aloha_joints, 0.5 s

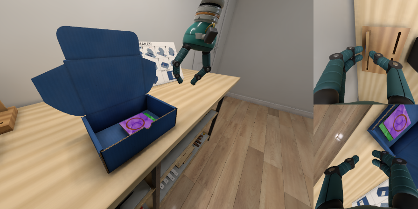R joints 93 45 -77 77 101 -79 -41, 539 -100 149, 0 17 -98, 0 98 17, 30, tips 0 -24 145, 12 22 147, -12 23 146. L joints 63 77 -50 52 85 -83 34, 511 617 139, 13 8 -99, -70 -69 -15, 14, tips 0 16 146, 12 -15 147, -12 -14 147. Torso joints 485. Base. Head 0 30. Camera 199 0 247, 87 0 -50, 0 -100 0
[1.108, 1.347, -0.877, 0.916, 1.487, -1.446, 0.588, 0.11, 0.000, 0.016, 0.146, 0.012, -0.015, 0.147, -0.012, -0.014, 0.147, 1.619, 0.791, -1.352, 1.342, 1.770, -1.372, -0.709, 0.24, 0.000, -0.024, 0.145, 0.012, 0.022, 0.147, -0.012, 0.023, 0.146, 0.485, 0.000, 0.000, 0.000, -0.002, 0.519]

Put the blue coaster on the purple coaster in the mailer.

[1.034, 1.315, -0.875, 0.921, 1.467, -1.350, 0.618, 0.22, 0.000, 0.023, 0.146, 0.012, -0.022, 0.147, -0.012, -0.022, 0.147, 1.618, 0.791, -1.352, 1.343, 1.770, -1.372, -0.709, 0.24, 0.000, -0.025, 0.145, 0.012, 0.023, 0.147, -0.012, 0.024, 0.146, 0.485, 0.000, 0.000, 0.000, -0.002, 0.519]
